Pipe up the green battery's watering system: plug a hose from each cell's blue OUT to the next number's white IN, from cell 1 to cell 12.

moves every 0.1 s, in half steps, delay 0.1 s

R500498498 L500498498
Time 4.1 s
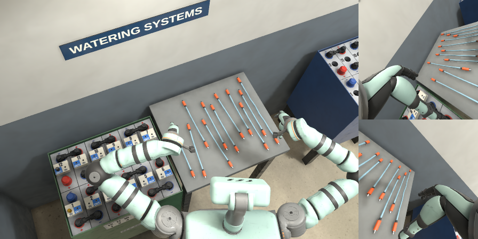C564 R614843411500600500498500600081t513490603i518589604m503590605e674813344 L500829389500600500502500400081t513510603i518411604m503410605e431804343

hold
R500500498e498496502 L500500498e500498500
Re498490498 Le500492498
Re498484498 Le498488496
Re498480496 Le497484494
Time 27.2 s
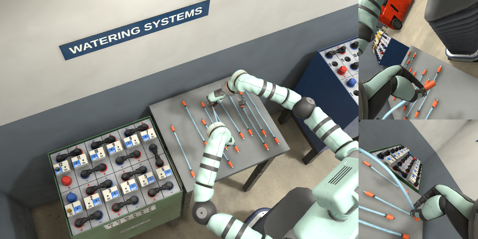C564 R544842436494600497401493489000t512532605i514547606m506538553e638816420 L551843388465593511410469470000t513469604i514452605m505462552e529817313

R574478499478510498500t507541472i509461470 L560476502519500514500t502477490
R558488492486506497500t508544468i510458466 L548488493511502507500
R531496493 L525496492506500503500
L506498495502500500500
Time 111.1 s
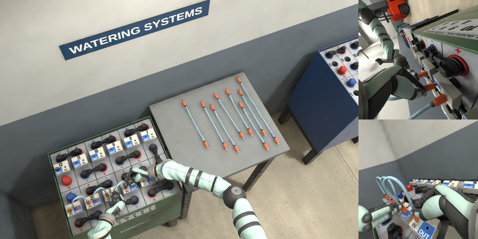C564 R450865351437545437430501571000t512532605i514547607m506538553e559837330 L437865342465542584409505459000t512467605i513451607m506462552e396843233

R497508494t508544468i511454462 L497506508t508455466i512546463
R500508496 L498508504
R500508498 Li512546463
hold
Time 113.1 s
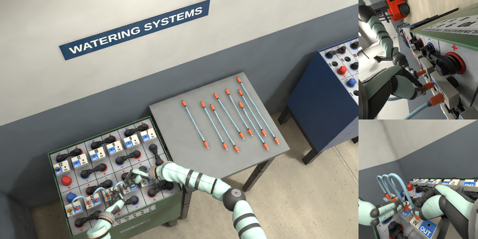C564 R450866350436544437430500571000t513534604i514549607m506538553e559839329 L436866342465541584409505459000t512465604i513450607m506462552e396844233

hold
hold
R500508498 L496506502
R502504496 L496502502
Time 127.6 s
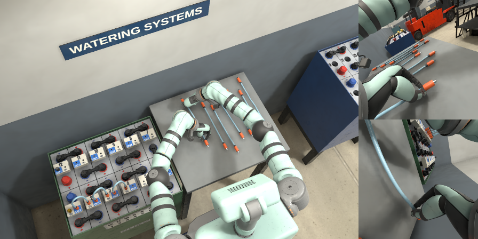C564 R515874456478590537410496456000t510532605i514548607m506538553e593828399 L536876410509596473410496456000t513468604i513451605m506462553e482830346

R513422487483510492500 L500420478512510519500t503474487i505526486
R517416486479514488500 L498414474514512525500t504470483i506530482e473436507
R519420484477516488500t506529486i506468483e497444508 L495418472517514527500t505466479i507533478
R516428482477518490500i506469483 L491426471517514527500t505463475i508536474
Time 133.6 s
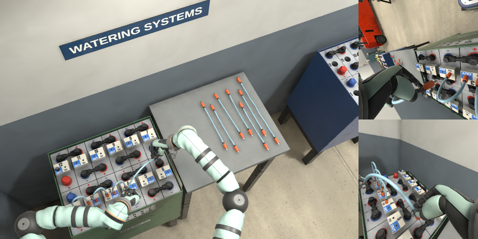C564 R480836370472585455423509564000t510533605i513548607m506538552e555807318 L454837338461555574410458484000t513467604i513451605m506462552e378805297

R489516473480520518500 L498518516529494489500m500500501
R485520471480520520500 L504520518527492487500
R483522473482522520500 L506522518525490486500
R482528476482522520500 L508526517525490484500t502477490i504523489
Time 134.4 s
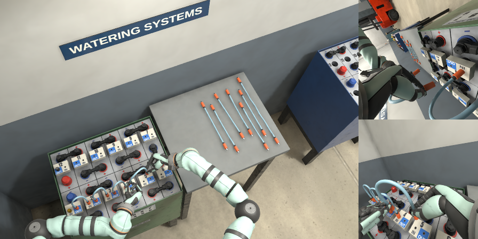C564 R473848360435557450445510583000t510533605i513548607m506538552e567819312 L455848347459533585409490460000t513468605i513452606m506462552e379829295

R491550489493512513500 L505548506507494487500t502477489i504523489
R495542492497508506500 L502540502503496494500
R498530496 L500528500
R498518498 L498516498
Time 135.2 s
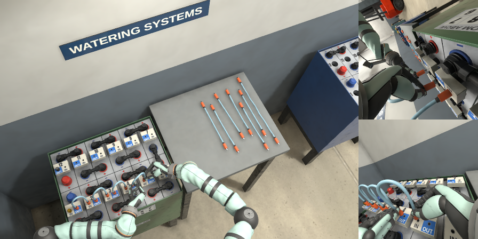C564 R470862359425548454453510588000t510533605i513548607m506538552e568831308 L457862349458532585411502455000t514468605i514452606m506462552e382841291

hold
hold
hold
hold
L500496500
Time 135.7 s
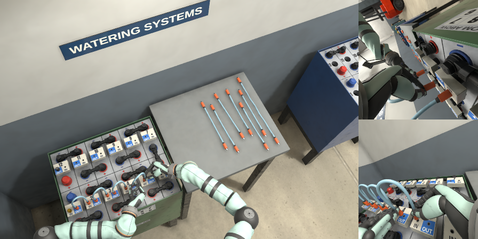C564 R470862359425548454453510588000t510533605i513548607m506538552e568831308 L457862349458532585411502455000t514468605i514452606m506462552e382841291

hold
hold
hold
R496500496 L498498496
R492502497 L498500496
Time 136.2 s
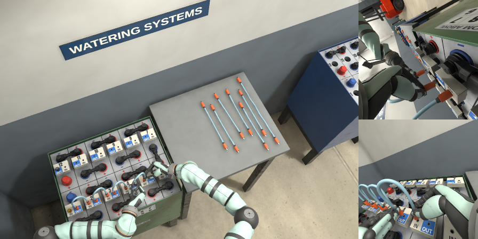C564 R470862359425548454453510588000t510533605i513548607m506538552e568831308 L457862349458532585411502455000t514468605i514452606m506462552e382841292

R494504497 L498504496
R498506498 L500506498
R498508498 L500508498
R498508498 L500508498
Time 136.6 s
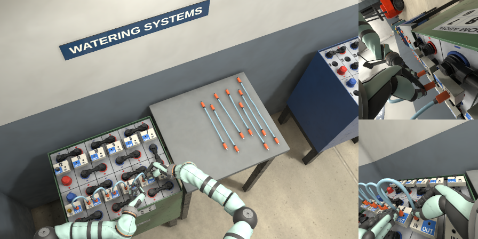C564 R469864359425548454453510588000t510533605i513548607m506538552e567832309 L457864349458532585411502455000t514468605i514452606m506462552e382841291

R500504498 L500504498
R498502496t505527487i506470485 L498502500
R496502496t506531484i507466481 L494500505t503473486i505527485
R493502495t507535480i508462477 L493500509t504469483i506531482
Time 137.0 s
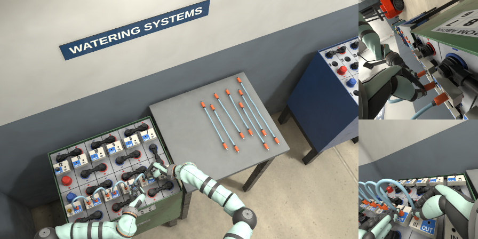C564 R469865359425548454453510588000t510533605i513548607m506538552e567833308 L457865349458532585411502455000t514468605i514452606m506462552e382842291

R493504495t508539476i509459472 L493502511t504465479i507534478
R493506495t509542472i511456467 L493504511t506462475i509537474
R496508496t510544467i512454462 L495506509t507459471i510540470
R498508496 Lt507458469i510541467
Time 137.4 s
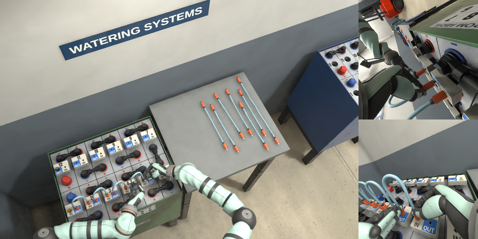C564 R468865358425547455453509588000t511534605i514547607m506538552e566834309 L456865351458532585411502455000t513467604i513451606m506462552e382841291

L498506502
Lt507458469
L498504500
hold
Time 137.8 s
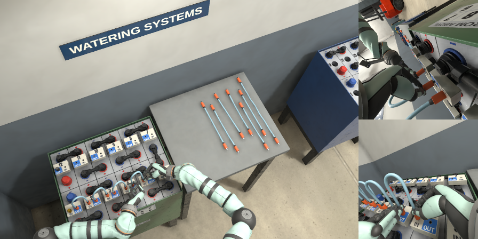C564 R469865358425547455453509588000t511535604i514548607m506538552e566834308 L456865351458532585411502455000t513466604i513451606m506462552e382841291

Li511542467
R498506496
R498510496 L498508500e500496502
R499514494 L498510500e500498502
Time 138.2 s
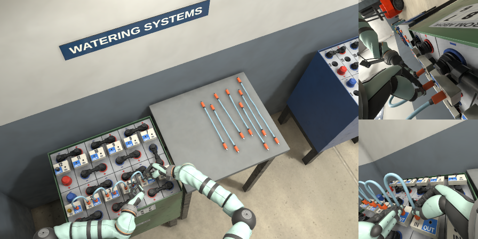C564 R468865358424547455453509588000t511535604i514549607m506538552e566834308 L456865351458531585411502455000t513466604i513451606m506462552e382841291

R499516494 L496512500e498502500
R499516494 L496514502
L496514504
hold
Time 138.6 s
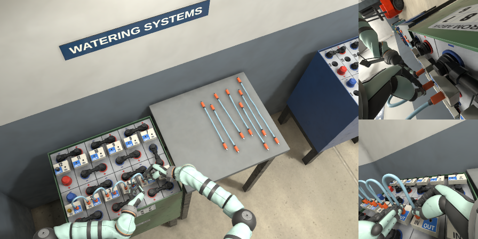C564 R469866358424547455453509588000t511535604i514549607m506538552e566835308 L456866351458531585411502455000t513466604i513451606m506462552e382841291

hold
hold
hold
R499504494 L498502500
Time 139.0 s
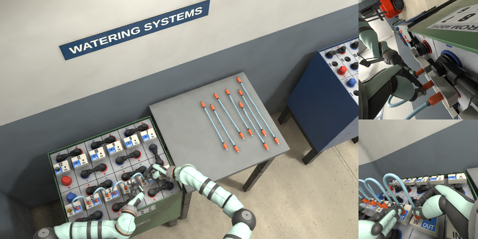C564 R469867358424547455453509588000t511535604i514549607m506538552e566835308 L456867351458531585411502455000t513466604i513451606m506462552e382841291

R499500494 L498498498
R499498494 L498494498
R499496494 L500490496
R499494492 L500490496
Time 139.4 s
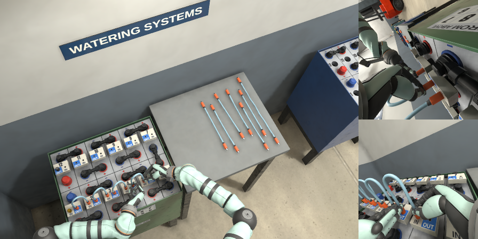C564 R469866358425547454453510588000t511536604i514549607m506538552e567834308 L456866351458532585411501455000t513466604i513451606m506462552e381841291

L500490496t506461473i509539471
R499494492 Lt507458469i511542467
L500490496i510542467
hold
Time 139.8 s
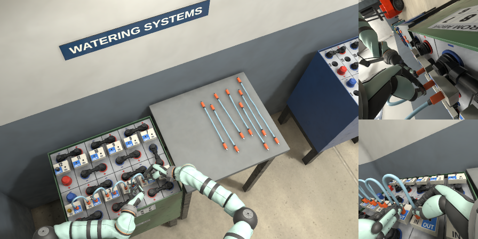C564 R469866358425548454453510588000t510536604i513549607m506538552e568834308 L456866351458532585411501455000t514466604i514451606m506462552e381841291

hold
R498494496t509538473i511455467m500499501 Lt506462473i509539471m500501501
R496494498t506522489i506470485m500498503 L502490496t502477488i504526487m500502503
R502486502t503500499i501493497m500499505 L505486489t499498498i500506497m500501505
R511476505t503492501i500503499m500499506 L508478483t499506501i499497500m500501505
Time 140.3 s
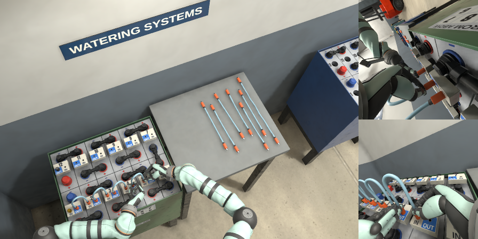C564 R469866358425548454453510588000t510535604i513549607m506537554e567834308 L456866351458532585411501455000t514467604i514451606m506463554e381841291

R519456510t504491500i500503498 L513466473t498506500m500500505
R527440513502500500500t504492500e509466505 L516462462500502500500t498506500i499495500
R526426520510494497500t501496500m500500502 L516456462492510499500t499503500i499498500
R520416524519486492500t499500500i500501500 L513452471484520500500m499500502e481454514
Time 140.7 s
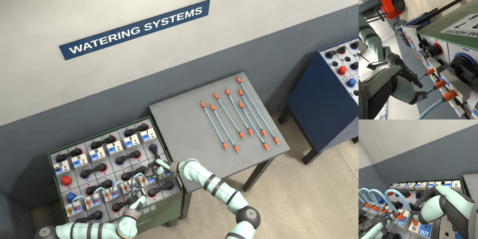C564 R474856361425549455452508588005t514526604i513552605m506536559e569829308 L459858345460533585410501457005t513473604i513448605m506463560e383841292

R510418523523482490500i500500501m500500502 L508456481480524500500e471438513
R502422520525480490500 L505462487478526498500t500499500m500500502e467434507
R499428514527480489500m499500502 L503464490478528498500
R497434510527480489500 L501466492478528500500m500500501
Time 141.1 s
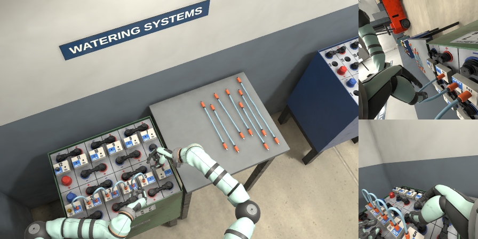C564 R476839366436562455441497580005t512527604i513552606m506536561e567819312 L462850341476546585403497475005t513473604i513448605m505463562e378830294

R493440511527480489500 L502470496478528500500
R491446509527480489500 L500474500478528498500
R491452509527480489500 L498478502478528498500
R489460507525482492500 L498480502480526498500
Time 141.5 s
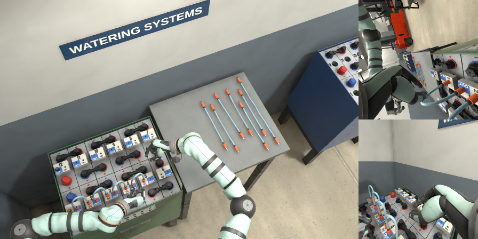C564 R475827369448576460428487568005t512527604i513552606m505536563e562813315 L463844341494560580400495497005t513473604i513448605m505463562e371816293

R490472505519486492500 L500486502484520500500
R494484503516490494500 L500490502488514499500
R498492500508494497500 L500494500494508499500
hold
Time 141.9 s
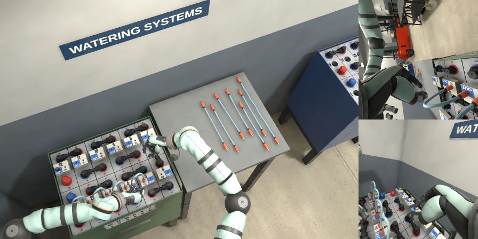C564 R474823371456583466421482558005t512527604i513552606m505536563e557809318 L463842341506569573401496511005t513473604i513448605m505463562e369806292

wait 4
R500498498
L500498496
hold
R500498496
hold
hold
B501496502
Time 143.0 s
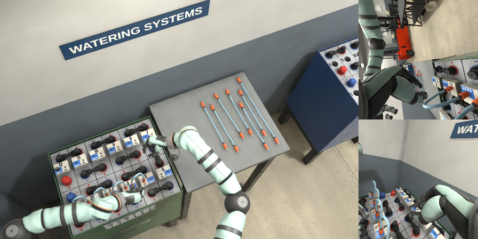C564 R474823371456583466421482558005t512527604i513552606m505536563e557809318 L463843341506569573401496511005t513473604i513448605m505463562e369806291

B502488504
B504480507
B506472510
B508465512
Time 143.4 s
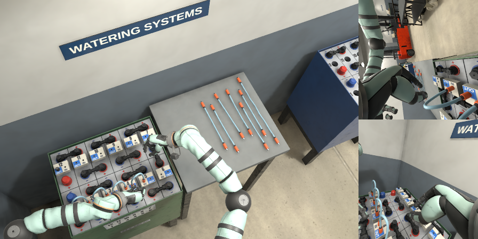C564 R477823373457583465420482557005t512527604i513552606m505536563e562809322 L466842343505568573401497510005t513473604i513448605m505463562e375806292

B509458514
B510451517
B511446519
B513442521
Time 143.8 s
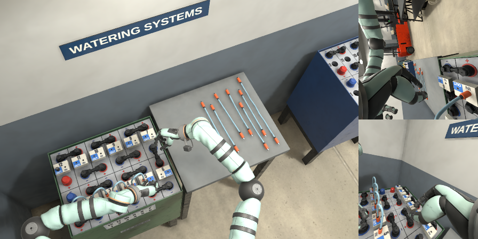C564 R487823379458583464418482554005t512527604i513552606m505536563e573809331 L478843349502569573400496506005t513473604i513448605m505463562e387806294

B514438522
B514435523
B515433523
B515433523
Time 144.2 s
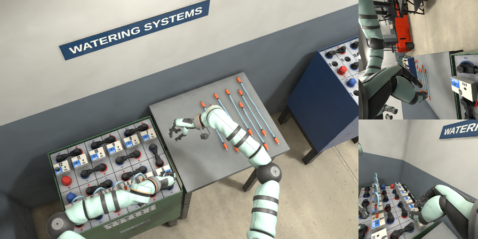C564 R504823392461583460414482547005t512527604i513552606m505536563e596809352 L498843361496569573400496498005t513473604i513448605m505463562e413806300

B515433524
B515434524
B514436522
B513440521
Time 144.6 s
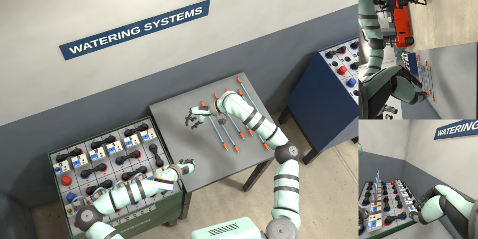C564 R520823405464583458411482541005t512527604i513552606m505536563e614809372 L516843373491569572400496491005t513473604i513448605m505463562e436806306

B512444520
B511449518
B510454516
B509461514
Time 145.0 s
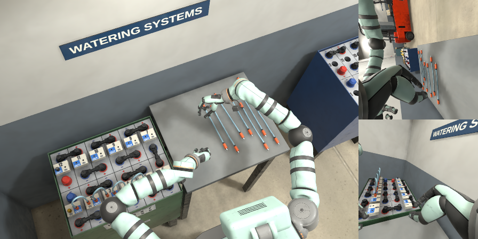C564 R533823417466583456408482536005t512527604i513552606m505536563e627809388 L530843385486569571401496485005t513473604i513448605m505463562e453806313

B507468511
B505476508
L497496494 B503484506
R497494494502500500500 B502492503
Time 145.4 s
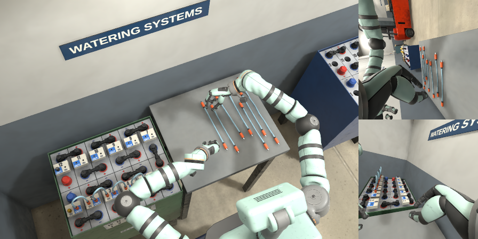C564 R538823423467583454407482533005t512527604i513552606m505536563e632809396 L537843391484569571402496482005t513473604i513448605m505463562e460806316

R497496494
hold
hold
hold
